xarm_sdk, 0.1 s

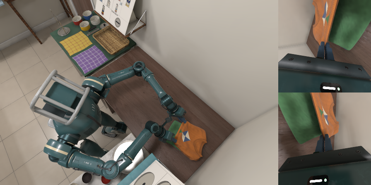R 632 66 128, 70 1 -71, 70 -16 69, 5. L 664 209 124, 67 -19 -71, -70 15 -70, 5. Base. Camera 542 -180 1143, -20 44 -88, 94 33 -5
right.set_servo_cartesian([632.1, 65.8, 128.1, 135.7, -6.9, 83.8])
right.set_gripper_position(36)
left.set_servo_cartesian([664.5, 209.1, 124.3, -135.6, -1.9, -103.9])
left.set_gripper_position(35)
base.move(0.0, 0.0, 0.0)

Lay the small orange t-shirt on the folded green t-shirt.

right.set_servo_cartesian([626.5, 67.0, 122.2, 136.4, -6.7, 83.7])
right.set_gripper_position(0)
left.set_servo_cartesian([659.6, 210.9, 118.4, -136.7, -1.9, -103.9])
left.set_gripper_position(0)
